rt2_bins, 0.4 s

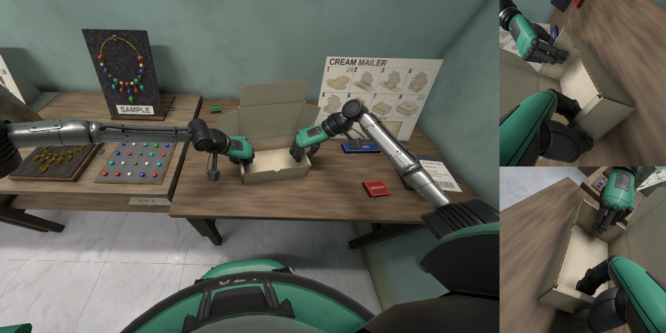R 473 -244 44, -2 -1 -100, 16 99 -1, 10, tips 9 30 125, 23 54 124, 6 55 124, -10 43 54, -22 42 51. L 485 -25 38, 29 3 -96, -7 100 1, 8, tips 14 -36 125, 23 -59 123, 6 -59 123, -10 -44 55, -22 -41 50. Base. Head -7 49. Camera 121 -9 524, 57 -8 -82, -12 -99 1

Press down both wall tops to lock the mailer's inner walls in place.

0 128 128 142 128 128 128 165 131 119 128 129 140 129 128 141 128 128 127 133 128 127 131 128 127 142 126 128 128 148 129 144 128 129 113 130 128 115 129 128 128 131 128 129 132 128 128 128 128 128
